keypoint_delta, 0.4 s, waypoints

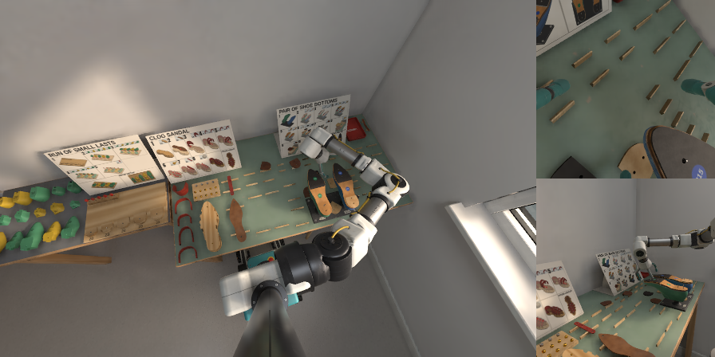R 355 999 539, 60 79 16, 48 -19 -86, 147, tips 0 -80 200, 69 40 200, -69 40 200. Base. Camera 1879, 0 91 40, 100 0 0

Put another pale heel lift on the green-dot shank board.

R527512457498501502502499495t500500500i500500500m500500500 B500501500
